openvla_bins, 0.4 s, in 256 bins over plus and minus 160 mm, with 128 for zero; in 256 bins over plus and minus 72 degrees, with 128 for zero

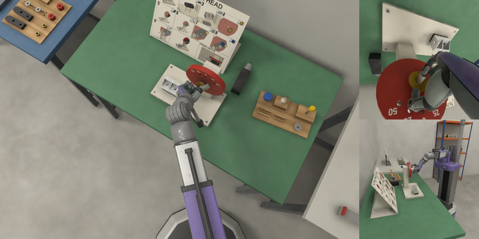R 91 -134 1060, 69 -63 36, -47 -1 89, 18, tips 17 21 106, 17 75 105, 7 33 71, -8 29 64, -17 31 57. Base. Camera 1201, -1 -27 -96

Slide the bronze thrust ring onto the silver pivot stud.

132 121 130 128 128 128 8 128 128 128 128 128 128 128 128 128 128 128 128 128 128 128 128 128 128
